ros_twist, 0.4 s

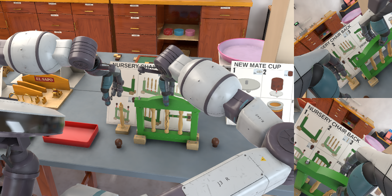R 782 -165 1020, 0 0 -100, 99 15 0, 21, tips 22 37 152, 33 79 153, 9 78 153. L 676 26 1061, -1 0 -100, -100 3 1, 49, tips 21 -23 153, 34 -93 155, 9 -93 154. Camera -158 -426 1634, 80 29 -53, 33 -94 -2

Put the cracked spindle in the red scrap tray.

right_twist: {linear: {x: 0.000, y: 0.001, z: 0.033}, angular: {x: 0.00, y: 0.00, z: 0.00}}
right_gripper: {position: 0.004}
right_thumb: {thumb_x: 0.001, thumb_y: 0.018, thumb_z: -0.005}
right_index: {index_x: -0.002, index_y: -0.010, index_z: -0.001}
right_middle: {middle_x: -0.002, middle_y: -0.012, middle_z: -0.001}
left_twist: {linear: {x: 0.000, y: 0.000, z: 0.000}, angular: {x: 0.00, y: 0.00, z: 0.00}}
left_gripper: {position: 0.039}
left_thumb: {thumb_x: 0.001, thumb_y: -0.013, thumb_z: -0.003}
left_index: {index_x: 0.000, index_y: 0.006, index_z: -0.003}
left_middle: {middle_x: 0.000, middle_y: 0.004, middle_z: -0.003}
